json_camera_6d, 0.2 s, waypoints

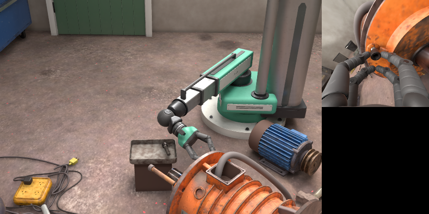R 186 185 1452, 67 57 -48, -65 76 -1, 21, tips 20 -18 146, 18 19 147, -18 7 143, -18 -7 143. Camera 1184, -1 -86 -51
{"arm": {"position": [0.186, 0.185, 1.452], "rotation": [-0.357, -0.317, -0.879, -0.651, 0.759, -0.009], "gripper": 0.021, "thumb": [0.020, -0.018, 0.146], "index": [0.018, 0.019, 0.147], "middle": [-0.018, 0.007, 0.143], "ring": [-0.018, -0.007, 0.143]}}

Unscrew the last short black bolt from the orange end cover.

{"arm": {"position": [0.186, 0.187, 1.452], "rotation": [-0.363, -0.309, -0.879, -0.650, 0.760, 0.001], "gripper": 0.027, "thumb": [0.019, -0.022, 0.146], "index": [0.018, 0.023, 0.147], "middle": [-0.018, 0.014, 0.144], "ring": [-0.018, -0.014, 0.144]}}
